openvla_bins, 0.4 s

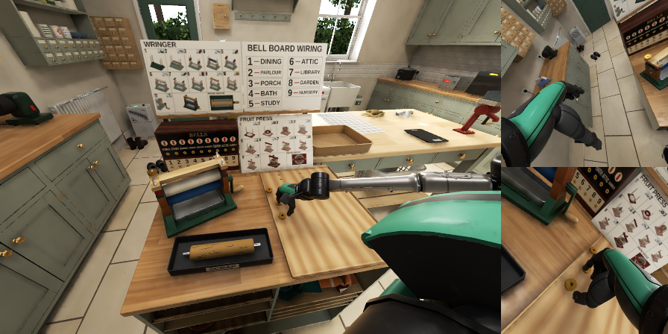R 131 156 654, -2 80 60, -44 -54 72, 32, tips 15 14 124, 15 79 126, 6 43 74, -10 40 66, -22 39 59. L -495 -9 119, -1 81 59, 49 52 -70, 96, tips 15 12 123, 21 -106 124, 4 -106 125, -13 -107 122, -28 -104 102. Base. Head -29 35. Camera 575, 1 -81 -59

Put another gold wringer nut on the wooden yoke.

127 156 142 128 131 130 85 128 128 128 128 128 128 128 128 128 128 128 128 128 128 128 128 128 128 128 128 128 255 128 128 128 128 128 128 128 128 128 128 128 128 128 128 128 128 128 128 128 128
